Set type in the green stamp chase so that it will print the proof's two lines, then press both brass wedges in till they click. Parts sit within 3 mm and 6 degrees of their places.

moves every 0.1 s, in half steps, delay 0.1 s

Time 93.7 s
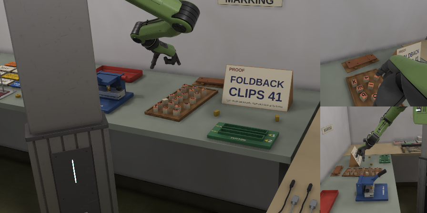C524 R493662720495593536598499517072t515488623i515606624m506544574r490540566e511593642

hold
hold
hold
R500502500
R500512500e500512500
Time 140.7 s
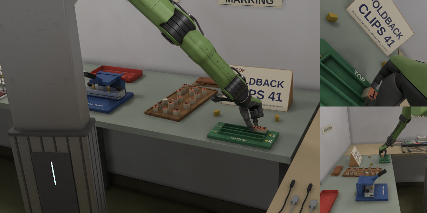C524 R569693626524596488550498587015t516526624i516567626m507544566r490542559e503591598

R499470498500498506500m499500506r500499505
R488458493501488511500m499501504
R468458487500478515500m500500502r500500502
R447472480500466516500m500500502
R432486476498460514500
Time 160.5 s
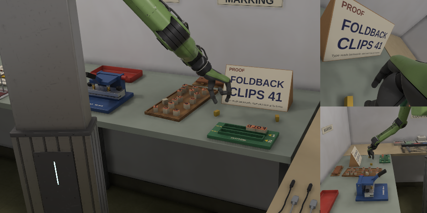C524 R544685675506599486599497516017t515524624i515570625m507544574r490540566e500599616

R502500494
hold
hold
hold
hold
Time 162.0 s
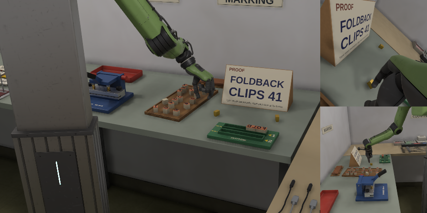C524 R527686686495600493586501449017t515524624i515570625m507544574r490540566e487611637

R444506532501554498500
R445510529501550498500
R451512522501542498500
R462510517501532498500
R479506509501516498500
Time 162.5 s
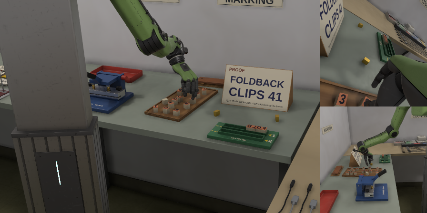C524 R513688693495600497557500418017t515524624i515570625m507544574r490540566e479614651

R493502502500506500500
hold
hold
hold
hold
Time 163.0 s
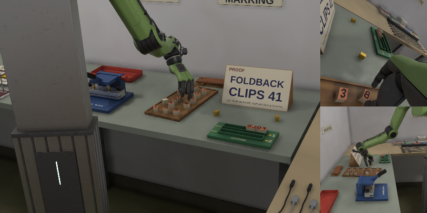C524 R511688694495600497553500415017t515524624i515570625m507544574r490540566e478614652

R499500502
R499500502
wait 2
R502508492500498500500
R504518485499496502500
R504524486497496503500
R503524497497498503500
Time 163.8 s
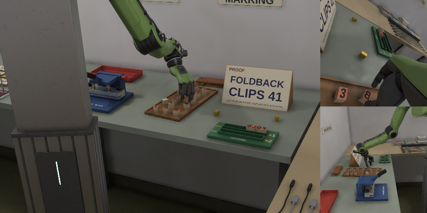C524 R512691692494600496554500416017t515524624i515570625m507544574r490540566e478614652

R501522502499500504500
R500520500497500503500
R500512500
hold
R500500500500500500500
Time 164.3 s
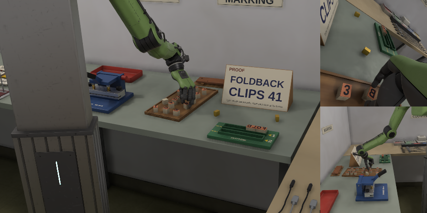C524 R512695692491599495554500416017t515524624i515570625m507544574r490540566e477613656

Rt500504500i499498500
Ri500491500
Rt500504500
Rt500504500i500496500
Rt501500500
Rt501504499i501496499m500500499r500500499
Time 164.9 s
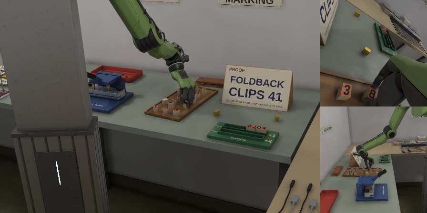C524 R512695692491599495554500416010t515528624i515563625m507544574r490540566e477613656

Rt501508498i502491498m500500497r500500497
Rt500511497i501489497
Rm500500497r500500497
Rt500511497i501490497m500500497r500500497
Rt501511497m500500497r500500497
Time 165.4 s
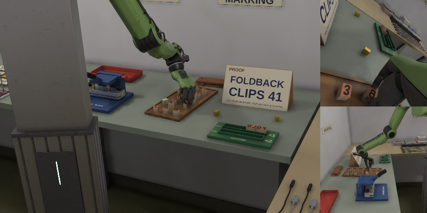C524 R512695692491599495554500416009t515529624i515562625m507544571r490541563e477613656

Rm500500497r500500497
Rm500500497r500500497
R500496500
R498484499501500498500m500500497r500501498
R501470498501498496500
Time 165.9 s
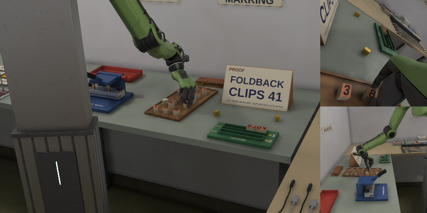C524 R512695692491599495554500416008t515530624i515562625m507544566r490541558e478613655

R508458494502494494500m500500497r500501498
R520454487502486494500
R541466472503470495500
R561480458503456495500i502489497m500501499r499501499
R567490452503448495500
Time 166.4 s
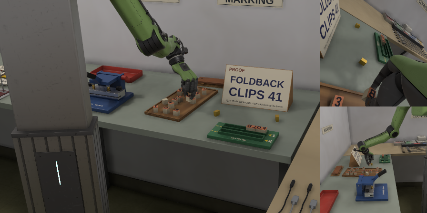C524 R517686690496600496563499423008t515530624i515562625m507544563r490542556e482613645

R566494454503446495500
R562498455503446495500
R559500456502446494500
R556500453502446494500
R554500452503446495500
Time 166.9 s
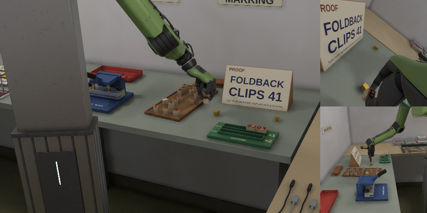C524 R535685677503600498594496465009t515530624i516562625m507545562r489543555e495604619

R550498453503448497500
R544494458501452498500
R535492468501462498500
R525494478500472500500
R513496489500484500500
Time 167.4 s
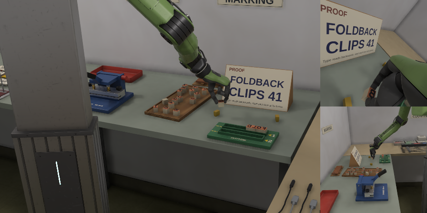C524 R546684667506600501600494505009t515530624i516562625m507545562r489543555e504591607

hold
hold
hold
B500500496
B500500486
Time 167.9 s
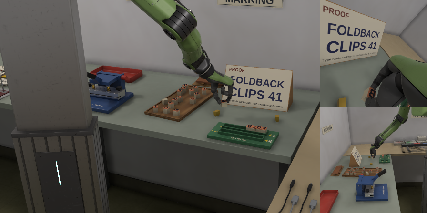C524 R547683666506600501599494510009t515530624i516562625m507545562r489543555e505590607

B500500477
R499500496 B500500478
R499500498
hold
Rt502510498
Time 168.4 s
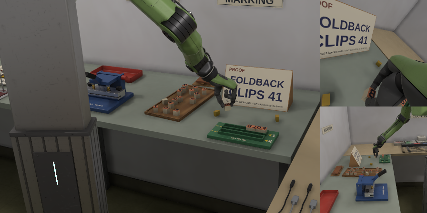C524 R550683657506600501600494505009t515530624i516562625m507545562r489543555e504590601

R499500502498500499500
hold
hold
R511498489500488500500
R526494480498474499500
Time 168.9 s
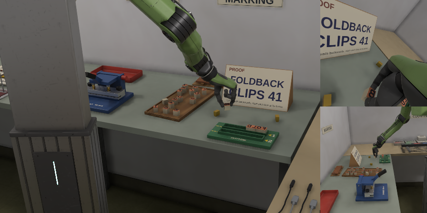C524 R550683657506600500600494508009t516529624i516561625m507545562r489543555e505589601

R540490467496460501500
R546490461495450503500
R545488456492446506500
R539488457492444506500
R531492454492442506500
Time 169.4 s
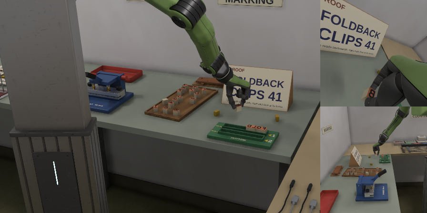C524 R561681647503600496587499549009t516529624i516562625m507545562r489543555e513576598

R522500450494442507500
R509510444497444503500
R497518441498446501500
R487522449501456498500
R481522462503470497500
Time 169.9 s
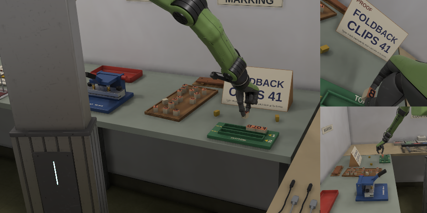C524 R563684633503600494555503583009t516529624i516562625m507545562r489543555e511577596

R484514481502484499500
hold
hold
R500500500
R500502500
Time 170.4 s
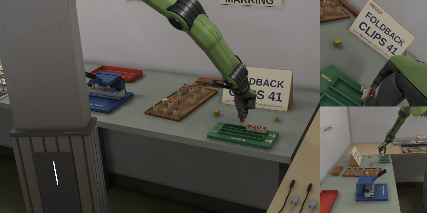C524 R561686631504600495549502587009t516529624i516562625m507545562r489543555e509579595

R498506499499498496500
R498512499500496494500
R498518499500496494500
R498522499502500494500
R499520498502502494500
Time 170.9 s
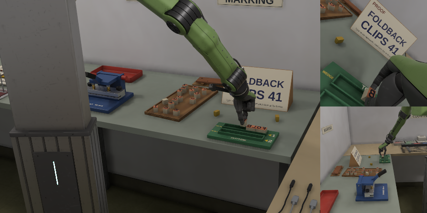C524 R561689631509600496547500588009t516529624i516562625m507545562r489543555e507583596

R498518499
R500514500501502496500
R500512500
R501510498501500498500
R503506497501500498500
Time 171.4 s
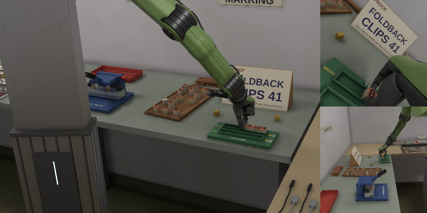C524 R561693631512599496548497588009t516530624i516562625m507545562r489543555e504588598

hold
hold
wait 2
R501500498
hold
R501500498
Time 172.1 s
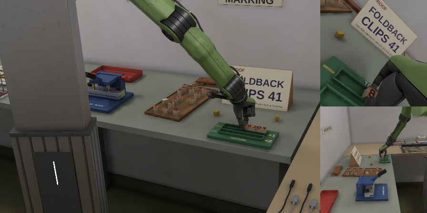C524 R562693630512599497548497587009t516530624i516562625m507545562r489543555e504589599

hold
hold
R501500498500500500500
Rt500505499i500494499
Rt499500500i500499500
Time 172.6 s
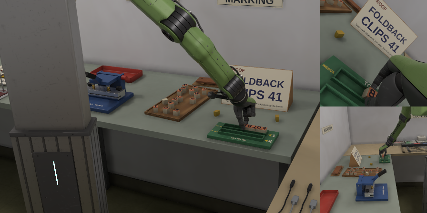C524 R562693630512599497548497587009t516530624i516562626m507545562r489543555e504589599

Rt500498500i500501500
Rt500497500i500502500
Rt500497500i500503500
Rt500498500
hold
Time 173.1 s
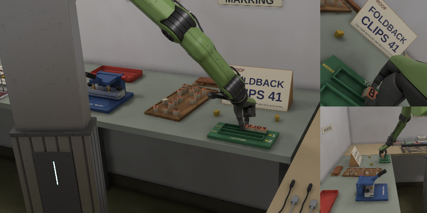C524 R562693630512599497548497587015t515526624i515566626m507545562r489543555e504589599

Ri500501500m500499504r500499504
Rm500498507r500499505
Rm499499508r500500506
R500490500501500502500t500498500i500502499m499498504r501499506
R502474501502498507500m500499503
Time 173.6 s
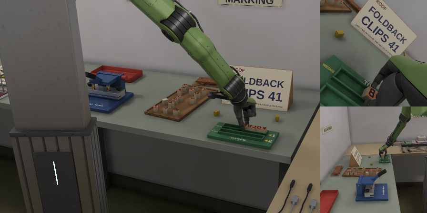C524 R562693630512599497549497587015t515525624i516567626m506543570r490542562e504588598

R505462512501504511500m500500502r500499503
R508460531499516512500m500500502r500499502
R506472553500532508500m500500502
R502486571499544502500m500501502
R496496578501554498500
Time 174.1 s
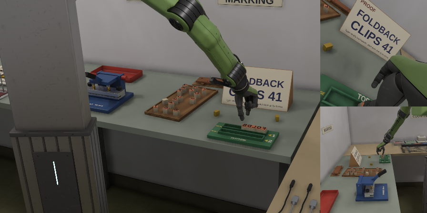C524 R563686637504600496561501579017t515524624i516569625m506542573r490540566e510580597

R488496575503556495500
R482498568505556495500
R478496560507556496500
R473496555507556496500
R468496551507556496500
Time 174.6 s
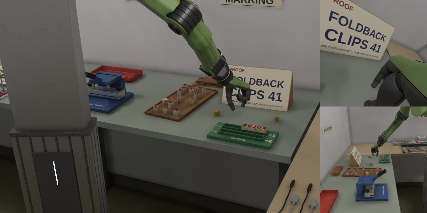C524 R559684655506600499592495540017t515524624i516569625m506543574r490540566e509584600

R464496548509556498500
R459496543508556500500
R454498541508556502500
R448500540507556504500
R442500538507556504500
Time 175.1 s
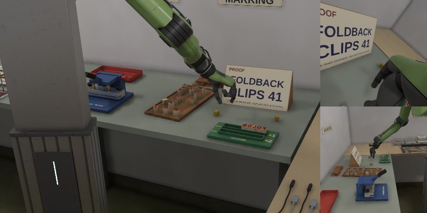C524 R547684668506600504599495485017t515524624i516569625m506543574r490540566e500598610

R436502539505556505500
R429506539504556507500
R425508542502556509500
R419510540499556510500
R411510540497554512500
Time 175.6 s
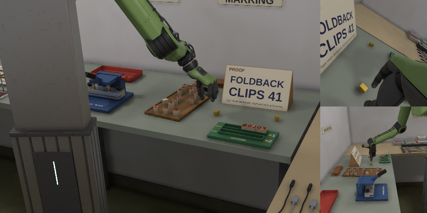C524 R531685678502600506582501443017t515524624i516569625m506543574r490540566e491608621

R407512539493554511500
R408512535491552510500
R416510529490544508500
R432508521488534505500
R455506513491522504500
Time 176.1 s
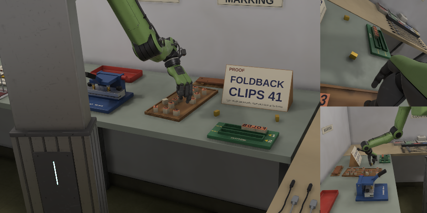C524 R508688686495600500549502413017t515524624i516569625m506543574r490540566e478616640

R478504506
hold
R500500500500500500500
hold
B500500505
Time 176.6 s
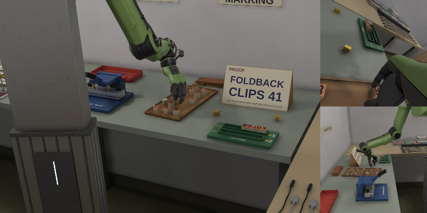C524 R504688687494600497542500409017t515524624i516569625m506543574r490540566e475616645

B500500519
B500500535
R498500501 B500500544
B500500537
B500500520
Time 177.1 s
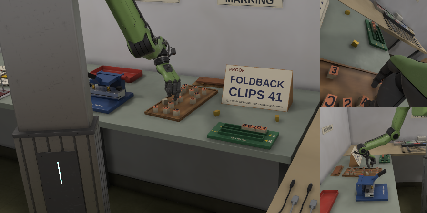C524 R495688698494600497552500415017t515524624i516569625m506543574r490540566e471616653

R502500499
hold
hold
hold
R498500501
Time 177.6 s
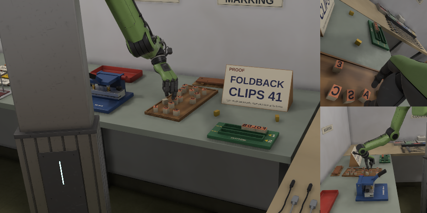C524 R495688698494600497553500415017t515524624i516569625m506543574r490540566e471616654

hold
hold
hold
R504510493
R506518485501500498500
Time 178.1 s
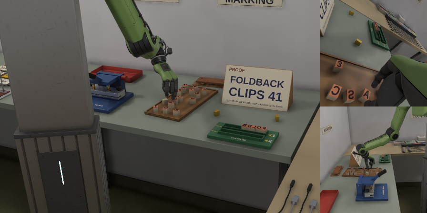C524 R495689698494600497553500415017t515524624i516569625m506543574r490540566e471616654

R506524487500500500500
R502524494499500502500
R500522500
R500520500499500502500
R499512502499500502500
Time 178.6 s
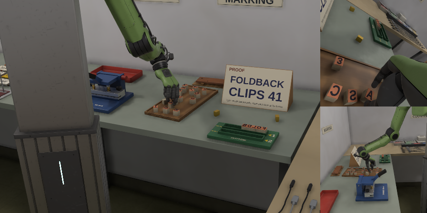C524 R496695696493600496553500415017t515524624i516569625m506543574r490540566e470616655

hold
hold
Rt500504500i500498500
Rt500505500i500491500
Rt500505500
Rt500504500i500496500
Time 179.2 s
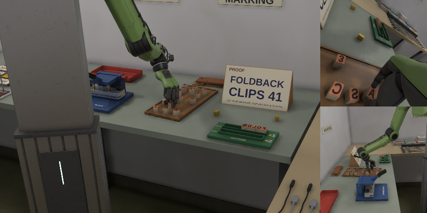C524 R496695696493600496553500415011t515528624i515564625m506544574r490540566e470616655

Rt500502500
Rt500506498i501496498m500500499r500500499
Rt500509497i501490497m500500497r500500497
Rt500511497i501489497
Rt501510497m500500497r500500497
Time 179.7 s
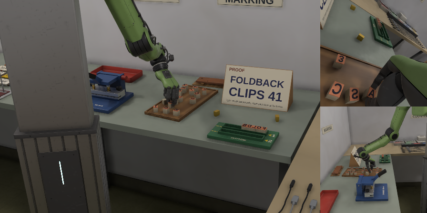C524 R496695696493600496553500415008t515530624i515562625m507544572r490540563e470616655

Rm500500497r500500497
Rm500500497
Rm500500497r500500497
hold
R500496500m500500497r500501497
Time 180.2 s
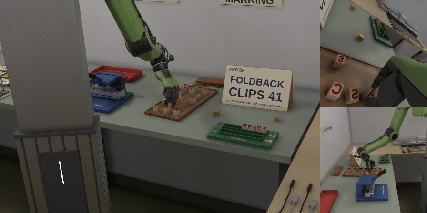C524 R496695696493600496553500415008t515530624i515562625m507544567r490540559e470616655

R500484500501500498500
R501468498501498496500m500500497
R510454494501492496500m500500497r500501499
R523450485503484497500
R546460475505468497500
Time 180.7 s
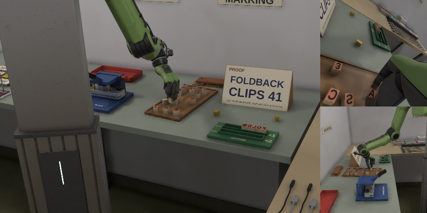C524 R498687695496600497558500418008t515530624i515562625m507544563r490542557e473616649

R566472464505454497500m500501500r500501499
R574482458505446495500
R574486458503444495500
R570490457502444494500
R567492458502444494500
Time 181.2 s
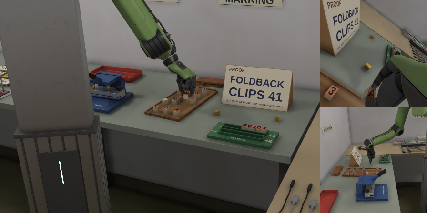C524 R516682685500600499588499452009t515530624i515562625m507545563r490543556e488609628

R565494457502444494500
R566494456500444494500
R561494456497446495500
R557494459497450497500
R544494468496460499500
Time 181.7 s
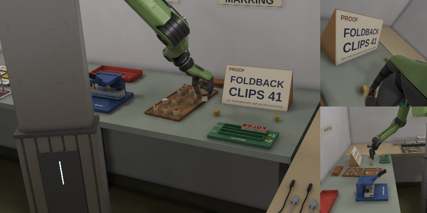C524 R532681675505600499600495500009t515530624i515562625m507545563r490543556e502593612

R531494477496470499500
R515496490498484499500
hold
hold
R500498500
B500500499
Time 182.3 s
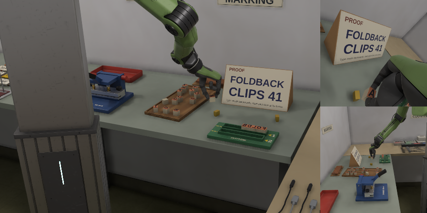C524 R537680672505600498599495514009t515530624i515562625m507545563r490543556e506587610

B500500489
B500500472
R501500498 B500500458
R501500496 B500500457
B500500470
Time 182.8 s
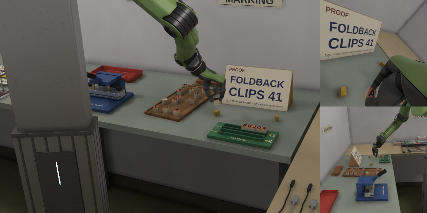C524 R541680658505600498600495504009t515530624i515562625m507545563r490543556e505587600

hold
R498500506
hold
hold
hold
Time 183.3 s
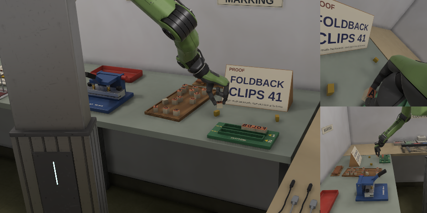C524 R542680655505600498600495502009t515530624i515562625m507545563r490543556e504587598

hold
R513498491498490499500
R525498484496480499500
R536498474493466502500
R542500468493458504500
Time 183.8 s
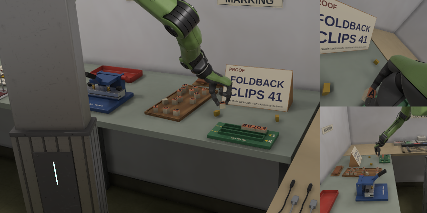C524 R546680652505600496599495515009t515530624i515562625m507545563r490543556e508582597

R543504464492452506500
R539508463492450508500
R533512463492448508500
R526514464494448509500
R522516464498448508500
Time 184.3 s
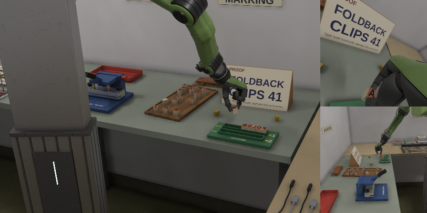C524 R556682642502599490582504557009t515530624i515562625m507545563r490543556e513574596

R516516463502450507500
R507514465505452505500
R500512469508454502500
R496508476508462500500
R496504484506472500500
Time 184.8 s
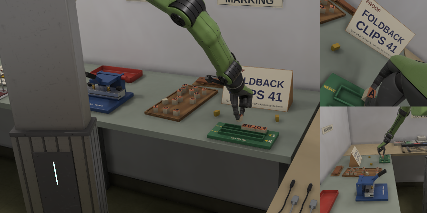C524 R558686634502600495552504585009t515530624i515562625m507545563r490543556e510577594

R496502493504486499500
hold
hold
hold
hold
R500508500501500498500
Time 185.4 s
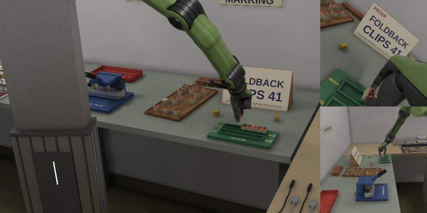C524 R557686633502600497547502588009t515530624i515562625m507545563r490543556e509578594

R498518499502500494500
R498522499502500494500
R498520499502502494500
R498516499
R498516499503502497500
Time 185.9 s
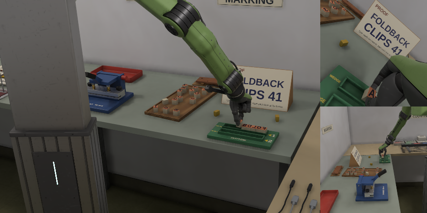C524 R557691633506600498547499588009t515530624i515562625m507545563r490543556e506584595

R500512500
R501510498
R501508496501500498500
R503506497501500498500
hold
